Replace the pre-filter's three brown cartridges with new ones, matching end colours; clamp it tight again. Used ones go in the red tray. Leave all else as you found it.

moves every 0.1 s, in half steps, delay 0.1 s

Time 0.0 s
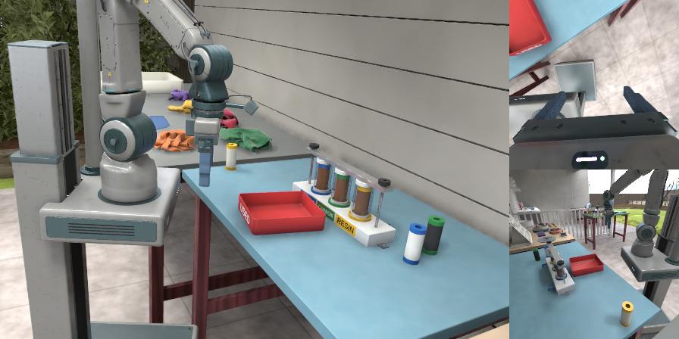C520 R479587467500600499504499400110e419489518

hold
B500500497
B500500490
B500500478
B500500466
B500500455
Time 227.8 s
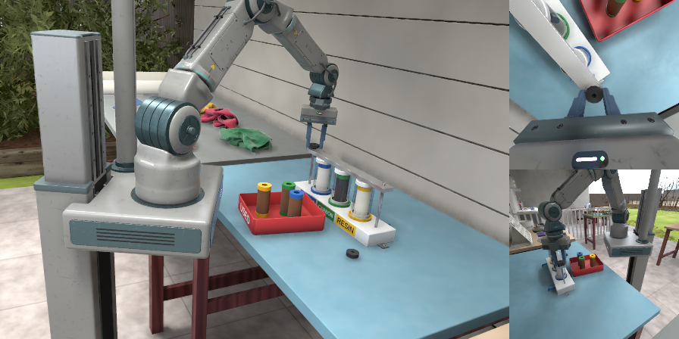C520 R555601585500600500405500531031e494499538

R500502500500574500500
R500500500500530500511
hold
hold
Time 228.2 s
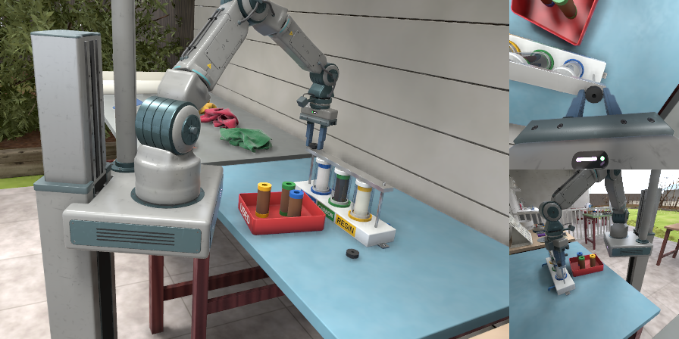C520 R555601585500600501427500568042e492500540

hold
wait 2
R501500498500456500500
R500500500500412500500
R501500498500386500500
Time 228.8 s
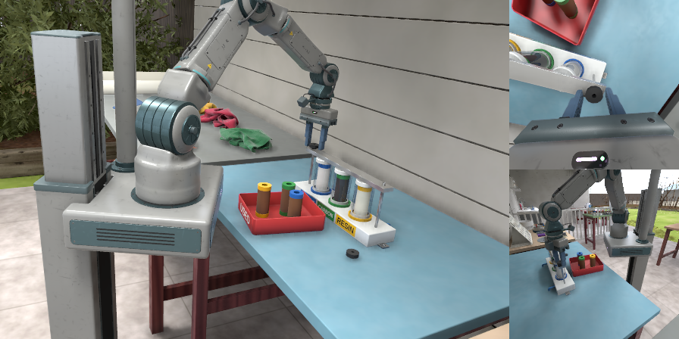C520 R555601585500600500420500561042e493500539

R498500499500384500500
R500500500502384501500
R500500500502384501500
R500500500503384500500
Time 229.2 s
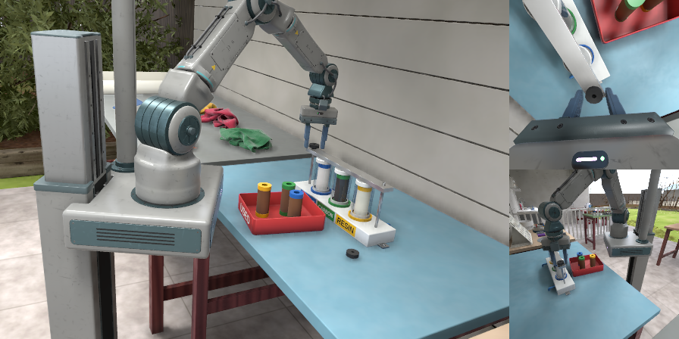C520 R555601585500600500401500485042e497498535

R498498499503384500500
R498498499502386501500
R500500500500386500500
R500502500500384500500
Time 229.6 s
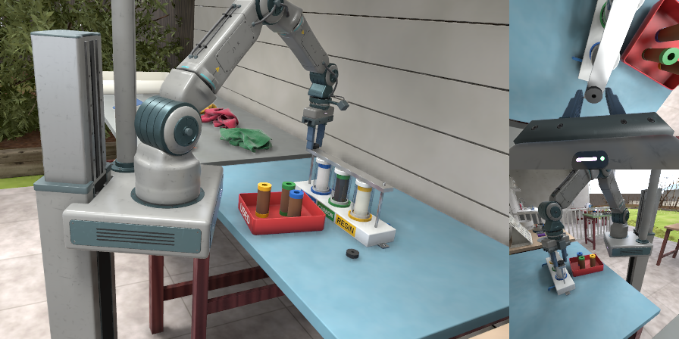C520 R555601584500600500442500418042e502497530

R500500500500384500500
R501500498502384501500
R500500500502384501500
R498500499500386500500
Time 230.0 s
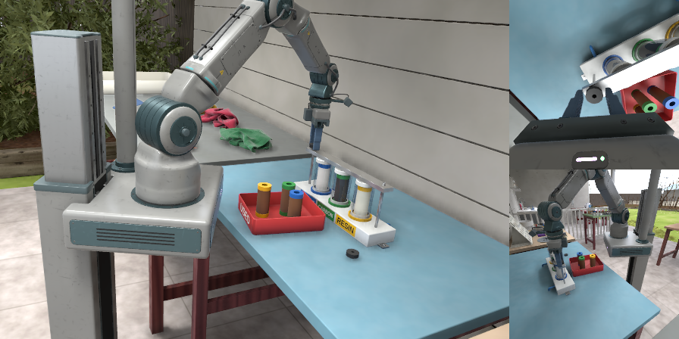C520 R555601585500600500519500402042e508498525

R498498499500386500500
R500500500502384501500
R500500500502384501500
R500500500500384500500
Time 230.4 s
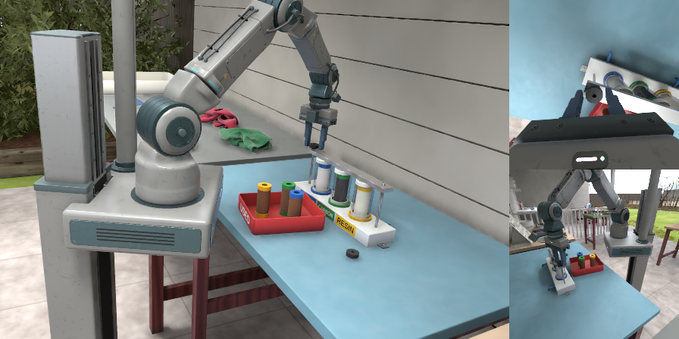C520 R555601584500600500589500454042e514500519

R497500500500384500500
R500500500502384501500
R501500498502386501500
R501500498503386500500
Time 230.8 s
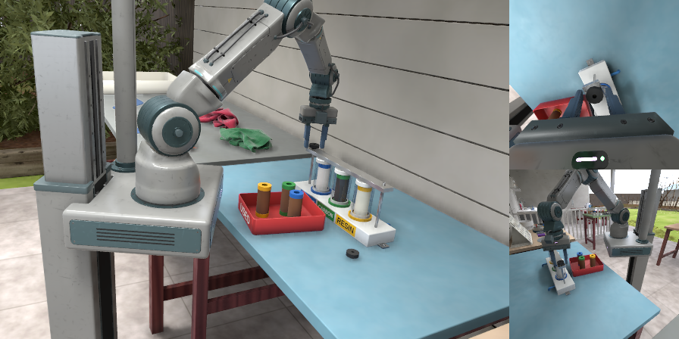C520 R555601585500600500595500533042e520502515

R500500500501384498500
R500500500500384500500
R500500500500392500500
R500498500502430501500
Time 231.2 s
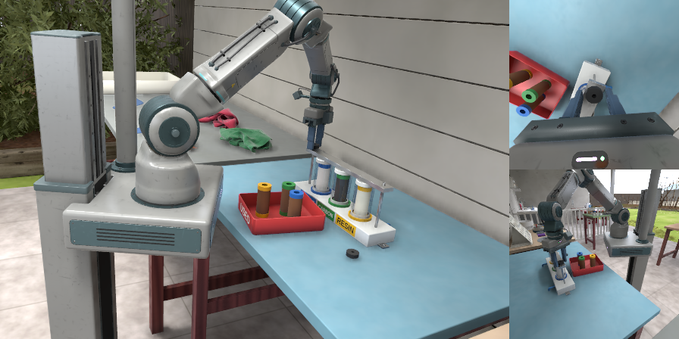C520 R555601584500600500551500586042e523504512

hold
R500500500500496500500
R500500500500500500487
hold
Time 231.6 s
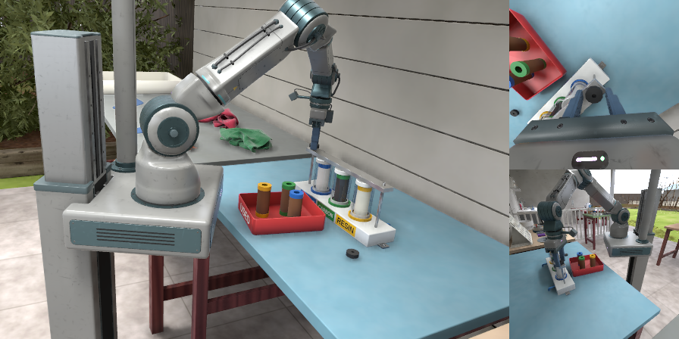C520 R555601584500600500522500598042e526506510

hold
R500500500500500500496
R500500500500508500500
R500500500500544500500
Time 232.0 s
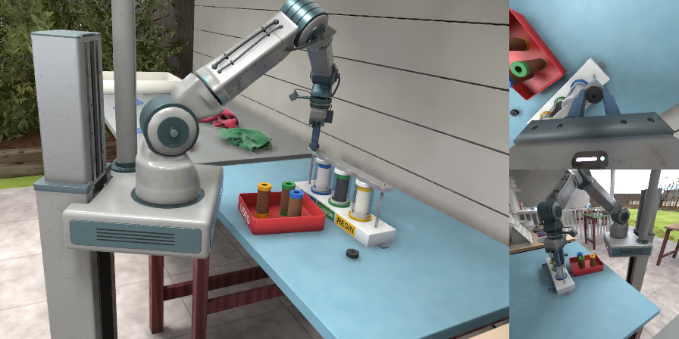C520 R555601584500600500522500598031e526506510

R500500500498584499500
R500500500498608499500
R500500500498612499500
R500500500497612500500
